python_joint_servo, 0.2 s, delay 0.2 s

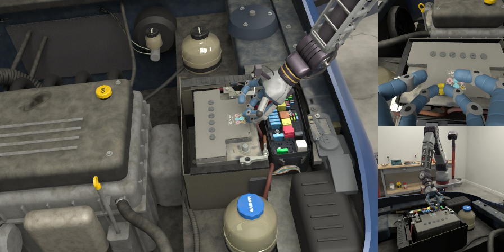R joints 42 37 120 109 34 -58, 817 -302 57, 72 5 -69, 6 -100 -2, 38, tips 18 -27 131, 18 27 131, -18 11 148, -18 -11 148. Torso joints 388. Camera 923 535 889, 5 -70 -72, -99 4 -11
arm.servo_j([0.738, 0.638, 2.102, 1.910, 0.588, -1.006])
arm.gripper.move(0.038)
arm.move_thumb(0.018, -0.027, 0.131)
arm.move_index(0.018, 0.027, 0.131)
arm.move_middle(-0.018, 0.011, 0.148)
arm.move_ring(-0.018, -0.011, 0.148)
torso.move(0.388)

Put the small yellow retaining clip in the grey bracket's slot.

arm.servo_j([0.882, 0.538, 2.299, 1.863, 0.622, -1.083])
arm.move_index(0.018, 0.028, 0.131)
arm.move_middle(-0.018, -0.009, 0.138)
arm.move_ring(-0.018, 0.009, 0.138)
